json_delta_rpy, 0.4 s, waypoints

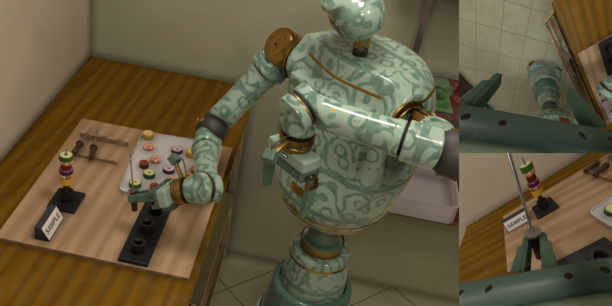R 486 -249 128, 55 -72 -43, -83 -51 -20, 15. L 410 211 414, 0 0 -100, 0 -100 0, 110. Base. Camera 1271 1033 1254, -54 -64 -54, -80 58 12

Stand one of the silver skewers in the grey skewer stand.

{"right": {"position": {"x": 23.7, "y": 75.4, "z": -10.0}, "rotation": {"roll": -15.0, "pitch": 1.2, "yaw": 8.9}, "grip": 0.00}, "left": {"position": {"x": -0.5, "y": -0.9, "z": 0.6}}, "base": {"forward": 0.1, "left": -0.3, "turn_left": 0.0}}
